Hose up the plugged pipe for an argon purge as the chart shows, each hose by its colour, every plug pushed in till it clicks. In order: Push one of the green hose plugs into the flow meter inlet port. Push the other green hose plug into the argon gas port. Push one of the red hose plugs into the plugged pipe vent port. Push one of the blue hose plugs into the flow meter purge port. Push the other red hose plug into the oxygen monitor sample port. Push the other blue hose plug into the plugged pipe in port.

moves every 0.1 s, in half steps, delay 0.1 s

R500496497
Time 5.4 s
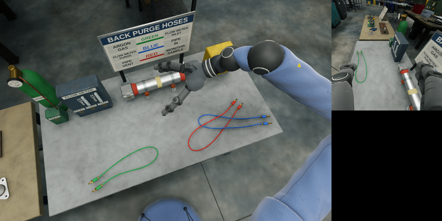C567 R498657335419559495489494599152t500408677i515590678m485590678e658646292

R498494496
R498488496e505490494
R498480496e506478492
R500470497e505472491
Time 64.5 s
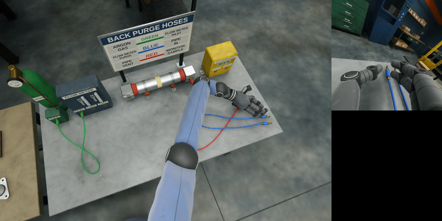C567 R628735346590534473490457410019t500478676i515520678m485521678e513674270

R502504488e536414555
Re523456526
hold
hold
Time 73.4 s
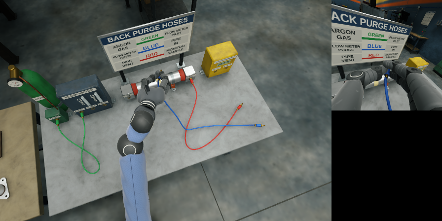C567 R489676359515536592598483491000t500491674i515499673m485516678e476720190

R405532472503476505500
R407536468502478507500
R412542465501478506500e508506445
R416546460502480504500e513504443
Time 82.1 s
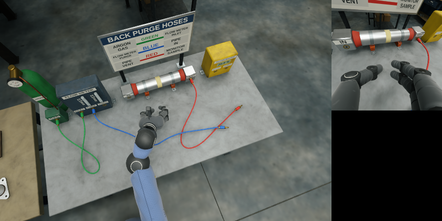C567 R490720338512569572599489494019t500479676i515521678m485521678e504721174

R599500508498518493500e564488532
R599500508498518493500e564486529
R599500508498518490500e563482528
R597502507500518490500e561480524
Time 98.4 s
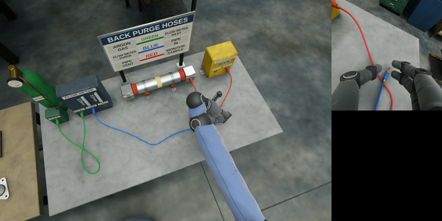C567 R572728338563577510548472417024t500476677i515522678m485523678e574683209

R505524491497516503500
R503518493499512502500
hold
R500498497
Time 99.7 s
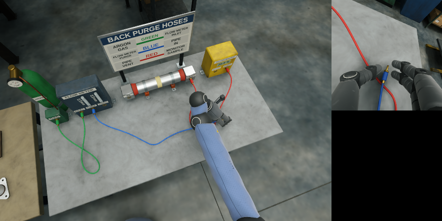C567 R575735336562579501537472412024t500476677i515522678m485523678e571685211

R505504494
R504506495
R503506497
R501508498
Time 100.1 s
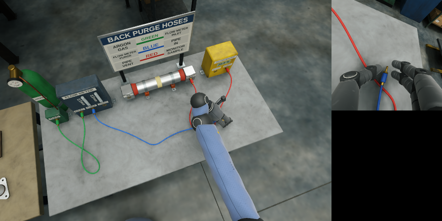C567 R577737335562579501537472412024t500476677i515522678m485523678e571685210

R500508497
R498508496
R495506496
R493502497
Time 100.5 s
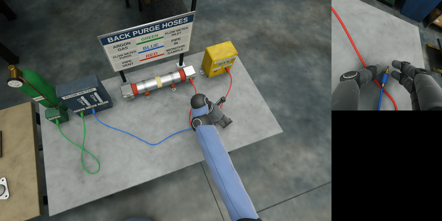C567 R577740335562579501537472412023t500476677i515522678m485523678e570686210

R488502496
R488502496t500498500
R488502496499500502500t500497500
Rt500496501
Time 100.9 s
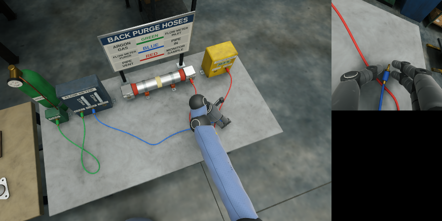C567 R575740335562578501537472412021t500479676i515522678m485523678e570686210

Rt500495502
Rt500494502
hold
Rt500496502i500499500m500498500
R497504497t500501501i500496500m500495500
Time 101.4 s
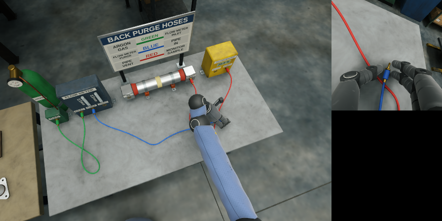C567 R575740335561579501537472412021t500479675i515522678m485523678e569686210

R497506497t500502501m500495500
R498508496t500502501i500495500m500495500
R499508494t500502501i500495500m500495500
Rt500502501i500495500m500495500
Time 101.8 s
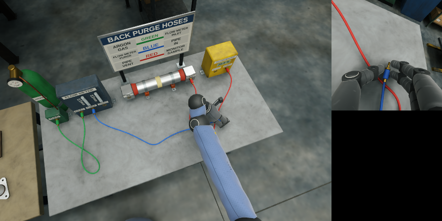C567 R574740336561579502538472411013t500483675i515518678m485518678e569687210

Rt500501502i500495500m500494500
Rt500502501i500495500
Rt500497501i500495500m500499500
Ri500495500
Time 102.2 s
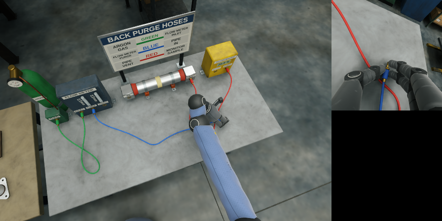C567 R574740335561579501538472412006t500486676i515512678m485515679e569687210

Rt500500501i500499500m500497499
Rt500506498i500497498m500493498
Rt500511496i500494496m500489496
Rt500513495i500492496m500486495
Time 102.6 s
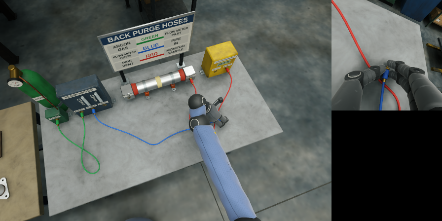C567 R574741335561579501538472412003t500487676i515509678m485516678e569687210

Rt500511495
Ri500496498m500485495
Rt500519490i500490495m500478491
R498504496t500525485i500485492m500473487
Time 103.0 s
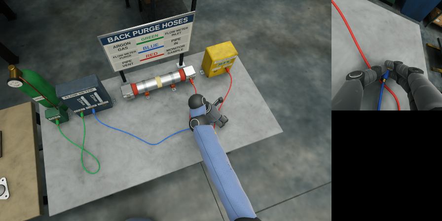C567 R574741335562579500538471412000t500489675i515503674m485515678e569687211

R498496496
R498488496t500521488m500472487e495506493
R494472498503498500500t500522487i500486493m500476489e498504493
R487454497503494500500t500520489i500488494m500479491e505496497
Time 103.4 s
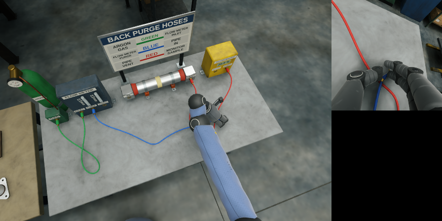C567 R574740335561579501538471412000t500493673i515502674m485511677e569687210

R471444494500486500500t500515492i500493497m500484493e507496495
R453446495500478500500t500510495i500497499m500488495
R437452495500470500500t500508496i500498499m500490496
R431456496500466500500t500511494i500495498m500488495
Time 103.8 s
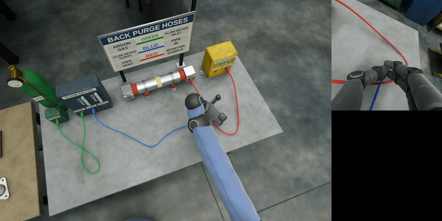C567 R568730335561579508547472416000t500492674i515502674m485510677e572686208

R427464495500464500500t500515492i500492496m500486493
R426472496500462500500t500518490i500490495m500484492
R423480497500462500500t500520488i500488494m500481491
R423484497500464500500t500523486i500486492m500479489
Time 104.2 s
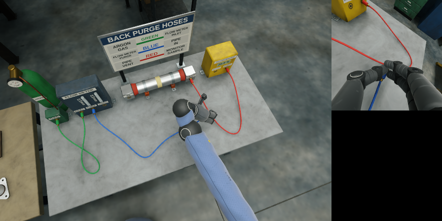C567 R552722335557579524568472432000t500492674i515502674m485510677e572687204

R423490494500464500500
R423494494502462501500m500478489
R421498495500462503500i500487493
R422500498500462503500
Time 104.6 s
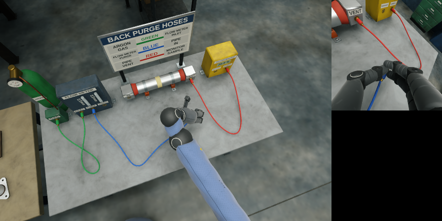C567 R534720335548579539584471454000t500492674i515501674m485510677e570690199

R422500498502462501500m500479489
R421502495501464498500t500522487i500488494m500480490
R421502495500464500500t500523486i500487493m500478489
R423502497502462501500
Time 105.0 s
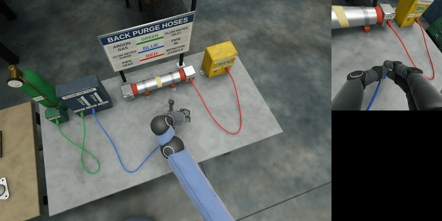C567 R516721335535579551594471480000t500492674i515501674m485510677e562697194

R421506495502462501500
R419508496502462501500
R416512496502462501500t500521488i500489494m500481490
R416516496502464501500t500523486i500487493m500479489e378550460
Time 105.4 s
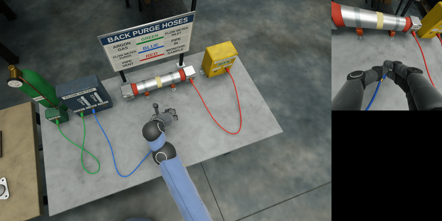C567 R498723335518579558596472508000t500493674i515501674m485510677e543709185

R414524498502464501500t500521488i500489494m500481490e382542468
R412532498500462500500t500523486i500487493m500479489
R417536497500468500500m500478489
R430536497502474501500
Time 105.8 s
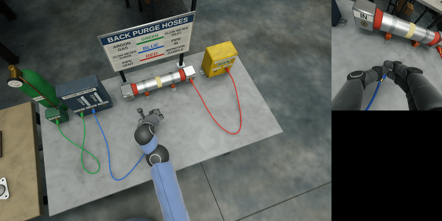C567 R479729335501579561589472535000t500493674i515501674m485510677e520718179

R450536498502480501500
R468536498502488501500
R483528496499494502500
R494516495499496502500
